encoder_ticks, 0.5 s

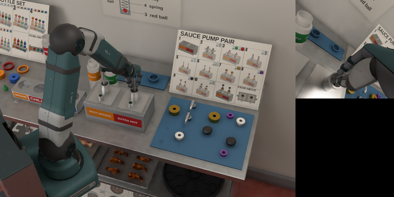R joints -24 18 127 -2 0, 501 213 185, 0 0 -100, 91 41 0, 4, tips 15 35 124, 21 53 126, 4 56 126. Torso joints 673. Base. Camera -166 -826 1350, 41 57 -71, 80 -61 -3
1775,2256,3487,2030,2047,4,15,35,124,21,53,126,4,56,126,673,0,0,2048

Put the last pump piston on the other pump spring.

1776,2256,3487,2031,2047,29,15,24,124,21,68,125,4,68,126,674,0,0,2048
